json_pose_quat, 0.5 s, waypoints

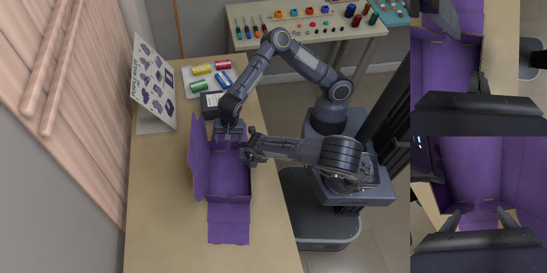R 512 4 888, 2 0 -100, 100 0 2, 85. L 423 85 848, 4 -26 -96, -100 0 -4, 3. Base. Camera 525 707 1928, 7 -57 -82, -100 -4 -5
{"right": {"position": [0.512, 0.004, 0.888], "rotation": [0.009, 0.708, 0.706, 0.008], "gripper": 0.085}, "left": {"position": [0.423, 0.085, 0.848], "rotation": [0.077, 0.697, -0.704, 0.108], "gripper": 0.003}, "base": [0.000, 0.000, 0.000]}

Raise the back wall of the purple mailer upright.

{"right": {"position": [0.512, 0.003, 0.881], "rotation": [-0.001, 0.708, 0.706, -0.002], "gripper": 0.073}, "left": {"position": [0.424, 0.085, 0.848], "rotation": [0.078, 0.694, -0.707, 0.108], "gripper": 0.043}}
